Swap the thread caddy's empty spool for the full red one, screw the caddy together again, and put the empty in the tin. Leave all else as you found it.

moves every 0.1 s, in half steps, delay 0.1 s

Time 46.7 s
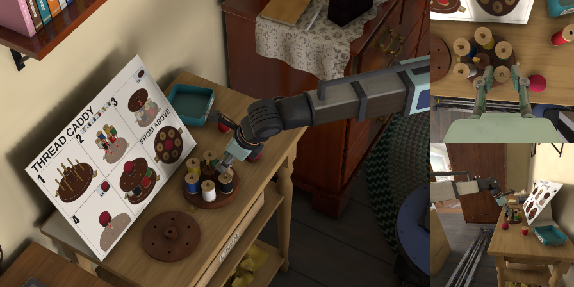C548 R485837540456587521544500590037e534788534

hold
hold
hold
hold
hold
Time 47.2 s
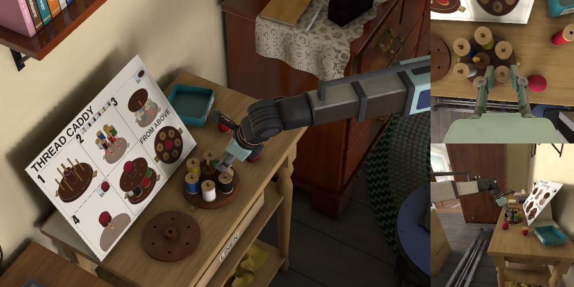C548 R485837540456587521544500590032e534788534

R500494500
R500486500
R500466500
R500442500
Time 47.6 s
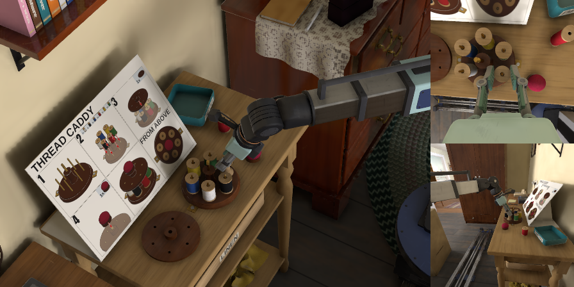C548 R485835540456587521544500590032e534786534

R500428500
R500428500
R500448500
R500472500
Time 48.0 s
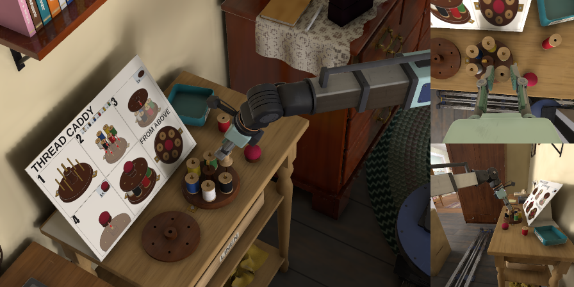C548 R485823540456587521544500590032e534776534

hold
hold
hold
R505492510
R512488525
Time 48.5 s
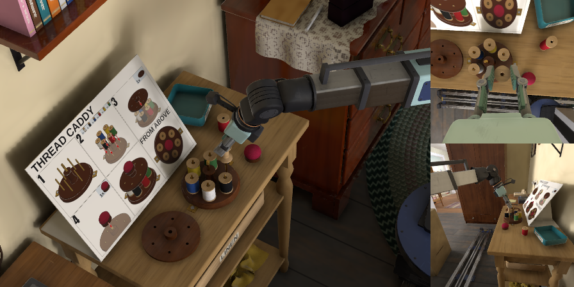C548 R485822540456587521544500590032e534775534

R524500550
R534520573
R544536594
R549540603
